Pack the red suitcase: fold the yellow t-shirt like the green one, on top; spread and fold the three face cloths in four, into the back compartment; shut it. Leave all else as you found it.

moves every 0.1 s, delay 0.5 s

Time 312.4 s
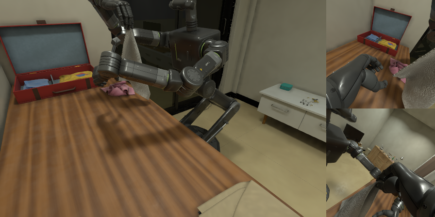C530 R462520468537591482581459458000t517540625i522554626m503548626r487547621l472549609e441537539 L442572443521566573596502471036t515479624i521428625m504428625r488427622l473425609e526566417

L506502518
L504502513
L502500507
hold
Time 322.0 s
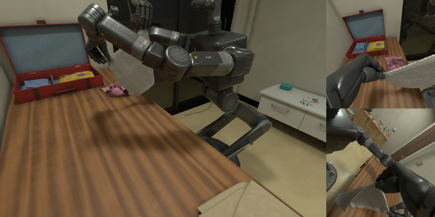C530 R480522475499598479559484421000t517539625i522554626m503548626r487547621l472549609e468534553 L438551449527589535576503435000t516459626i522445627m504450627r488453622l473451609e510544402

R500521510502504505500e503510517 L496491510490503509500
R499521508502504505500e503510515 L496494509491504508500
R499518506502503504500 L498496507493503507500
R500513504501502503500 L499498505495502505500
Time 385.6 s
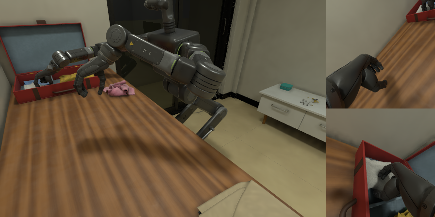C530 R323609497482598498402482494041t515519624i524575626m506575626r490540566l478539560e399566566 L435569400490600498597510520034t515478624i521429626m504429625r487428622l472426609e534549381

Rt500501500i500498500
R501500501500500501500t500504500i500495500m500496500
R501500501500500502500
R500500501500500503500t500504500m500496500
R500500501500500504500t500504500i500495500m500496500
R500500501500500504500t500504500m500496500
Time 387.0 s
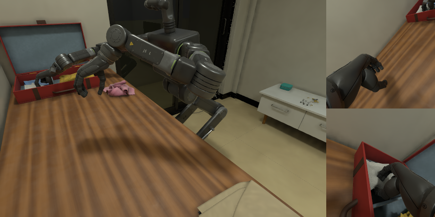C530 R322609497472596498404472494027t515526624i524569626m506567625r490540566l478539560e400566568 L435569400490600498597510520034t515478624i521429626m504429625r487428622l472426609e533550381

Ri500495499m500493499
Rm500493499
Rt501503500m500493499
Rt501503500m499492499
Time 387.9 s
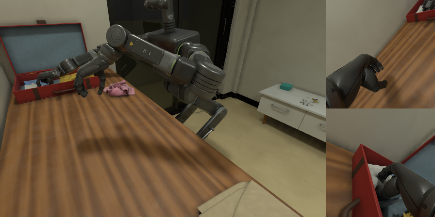C530 R321609497459591498409459494019t514526625i525562627m507559627r490540566l478539560e401569570 L435569400490600498597510520034t515478624i521429626m504429625r487428622l472426609e533550381

Rr500500497l501500497
hold
Rr500500497
Rr500500497l500500498
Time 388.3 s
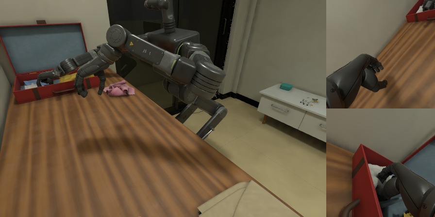C530 R321609497459591498409459494016t514528625i525561626m506557626r490540565l479539559e401569570 L435569400490600498597510520034t515478624i521429626m504429625r487428622l472426609e533550381

R500499501500499499500l500500498
R499493501500497498500r500501497l500500498
R497486501500494497500l500501498
R495478500501491496500
R493473499501489495500r500501499
R492470498501488495500l500501499
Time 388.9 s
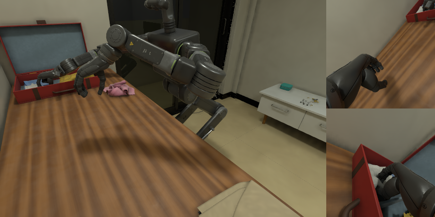C530 R321609497459591497409459494014t514529624i524560626m507557626r490540560l479539554e401569570 L435569400490600498597510520034t515478624i521429626m504429625r487428622l472426609e533550381

R490471497501487496500r499501499e498482500
R489472495501486497500r499501499l500501499e497482496
R489473495500486497500
R490473494500486498500r500502499
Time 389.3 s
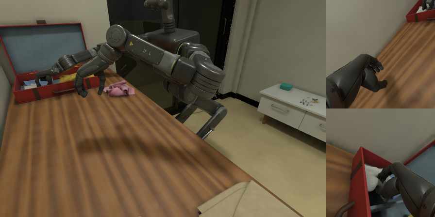C530 R320605497462593495408462487013t515529624i524559626m507556626r490541558l479540552e400566572 L435569400490600498597510520034t515478624i521429626m504429625r487428622l472426609e533550381

R491472495501488498500
R494471496501490498500
R495470497501492498500
R496471498501494498500
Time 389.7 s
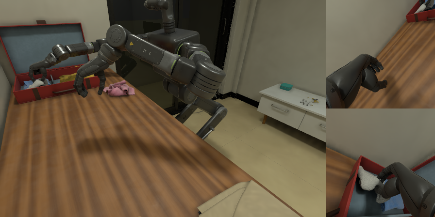C530 R316595495469595491410468471013t516529624i524559626m507555626r490542557l478541551e399559571 L435569400490600498597510520034t515478624i521429626m504429625r487428622l472426609e533550381

R497473498501495498500
R499479499501496498500m499494497
R500485499
hold
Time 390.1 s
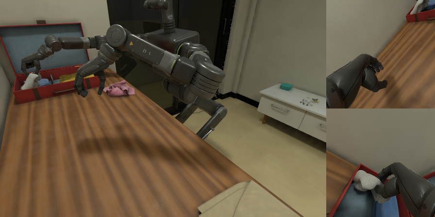C530 R313586493474596487414471457012t517529624i524559626m507555626r490543556l478542551e398554568 L435569400490600498597510520034t515478624i521429626m504429625r487428622l472426609e533550381

hold
hold
hold
hold
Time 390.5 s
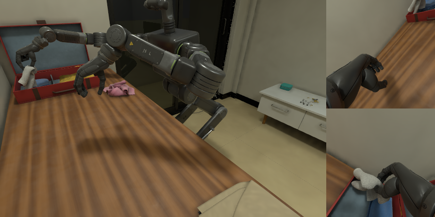C530 R311575492478597486417474450012t517529624i524559626m507555625r490543556l478542551e398550563 L435569400490600498597510520034t515478624i521429626m504429625r487428622l472426609e533550381

R501499502
hold
hold
R501498500500499500500
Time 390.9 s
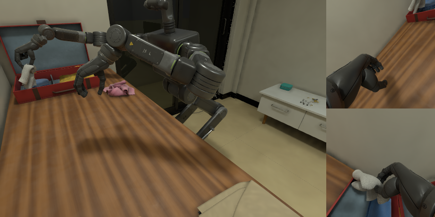C530 R311573491479597487418475449012t517529624i524558626m507555625r490543556l478542551e398549562 L435569400490600498597510520034t515478624i521429626m504429625r487428622l472426609e533550381

hold
hold
hold
hold
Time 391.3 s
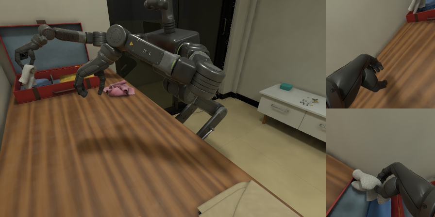C530 R311573492479597487418475449012t517529624i524558626m507555625r490543556l478542551e398549562 L435569400490600498597510520034t515478624i521429626m504429625r487428622l472426609e533550381

hold
R501499501
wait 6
R504490499 L502499501500502501500
R507481496 L502500502500503502500
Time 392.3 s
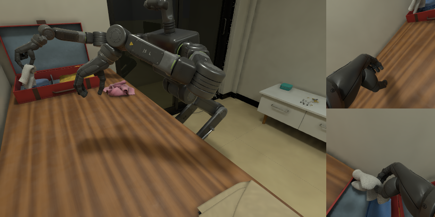C530 R310573492479597487418475448012t517529624i524558626m507555625r490543556l478542551e398549562 L435569400490600498597510520034t515478624i521429626m504429625r487428622l472426609e533550381

R512470493 L503501502500505503500
R516466491e501481497 L503501502500506503500
R521467489e501482499 L504501502500507503500
R525472487 L504501502500507503500
R531484485501500499500 L503501502501507504500
R536492484 L503501503501507504500
R539498485501500498500 L504502503500507503500
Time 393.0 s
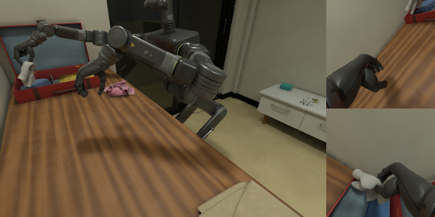C530 R312569491479597486418475448012t517529624i524558626m507555625r490543556l478542551e398547562 L435569400489599498598511518034t515478624i521429626m504429625r487428622l472426609e535550381

R539499486 L504502503500507503500
R539499488501500498500 L503501502500507503500
R539499488 L503502502501507504500
R539498487e501494501 L503501503500507504500
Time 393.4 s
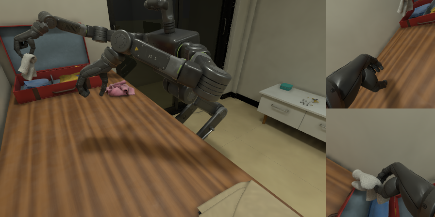C530 R322557485479597487418475448012t517529624i524558626m507555625r490543556l478542551e398541563 L436570401484599500598516507034t515478624i521429626m504429625r487428622l472426609e539552380

R538498486501500499500 L503502503500507503500
R539499485501500498500 L503501503500508503500
R539501485 L503502502500508503500
R538503484501499498500 L503502502501507504500
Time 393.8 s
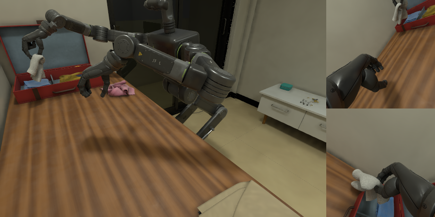C530 R337557479481597488417477448012t517529625i524558626m507555625r490543556l478542551e399541566 L437571402480598502598520498034t515478624i521429626m504429625r487428622l472426609e542554381

R536505484501499498500 L503501502501507504500
R536509483501500498500 L503501503500507503500
R535512483501500498500 L503502503500507503500
R534516483501500498500e500499484 L503502503500507503500
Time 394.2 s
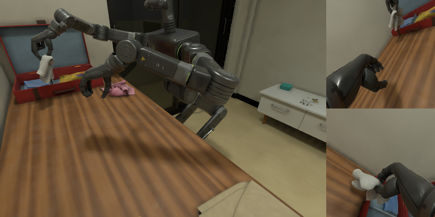C530 R352556474482598489417479448012t517529625i524558626m507555625r490543556l478542551e399539565 L438572402475597504596525488034t515478624i521429626m504429625r487428622l472426609e545555381

R532516484501500498500 L503501502500507504500
R526512488501500498500 L502500502500506503500
R518510492 L502501502500504502500
R509505496
